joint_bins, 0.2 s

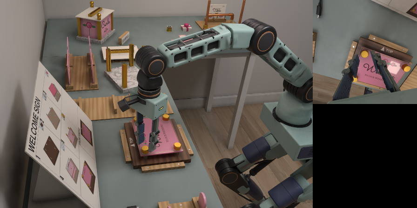R joints -11 46 4 53 -4 81 159, 648 139 84, 0 -1 -100, 59 -81 1, 38. Torso joints 187. Base. Camera 823 893 761, -21 -80 -57, -97 21 6

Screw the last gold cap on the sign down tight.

128 123 127 118 129 143 127 70 128 128 128 128
